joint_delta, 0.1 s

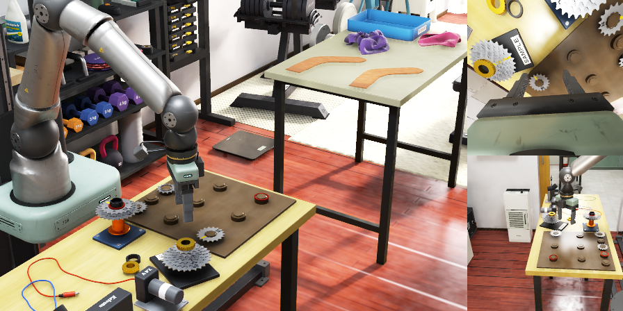R joints 10 19 13 108 -5 53 -47, 506 7 77, 0 0 -100, -78 62 1, 71. Torso joints 388. Camera 1442 -1097 900, -53 73 -43, 81 58 -1

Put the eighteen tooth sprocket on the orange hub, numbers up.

R495541516465482497442500
